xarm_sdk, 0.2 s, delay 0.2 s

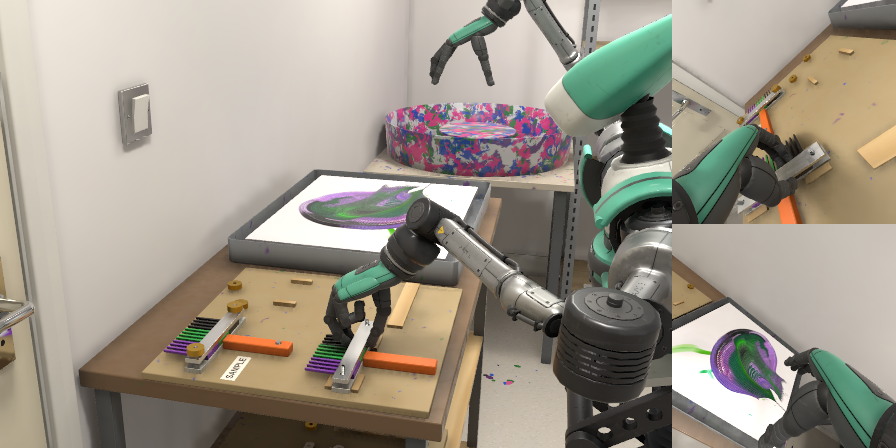R 423 -420 333, 0 0 -100, 100 0 0, 96, tips 15 -12 123, 21 106 124, 4 106 125, -13 107 122, -28 104 102. L 489 247 40, 2 4 -100, -100 0 -2, 20, tips 15 -27 125, 23 -62 125, 6 -62 126, -10 -42 56, -22 -41 51. Base. Camera 243 1273 577, 25 -91 -32, -96 -26 0
right.set_servo_cartesian([423.4, -419.9, 333.2, -180.0, 0.0, 90.0])
right.set_gripper_position(850)
right.move_thumb(14.9, -12.0, 123.1)
right.move_index(21.1, 105.6, 124.2)
right.move_middle(3.9, 106.3, 125.3)
right.move_ring(-12.5, 106.7, 121.6)
right.move_little(-28.1, 104.3, 102.2)
left.set_servo_cartesian([489.1, 247.5, 40.2, -178.7, 2.4, -90.0])
left.set_gripper_position(173)
left.move_thumb(14.8, -27.3, 124.6)
left.move_index(23.3, -61.5, 125.4)
left.move_middle(5.7, -62.2, 125.6)
left.move_ring(-9.8, -41.9, 56.2)
left.move_little(-21.8, -41.2, 51.0)
base.move(0.0, 0.0, 0.0)

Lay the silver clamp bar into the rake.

right.set_servo_cartesian([423.7, -420.0, 333.2, -180.0, 0.0, 90.0])
left.set_servo_cartesian([496.1, 244.8, 66.6, -179.0, 2.5, -89.1])
left.set_gripper_position(298)
left.move_thumb(14.8, -20.8, 124.6)
left.move_index(23.2, -71.8, 125.4)
left.move_middle(5.8, -71.5, 125.6)
left.move_ring(-9.7, -40.6, 58.2)
left.move_little(-21.3, -39.7, 53.0)
base.move(0.1, -0.1, 0.0)
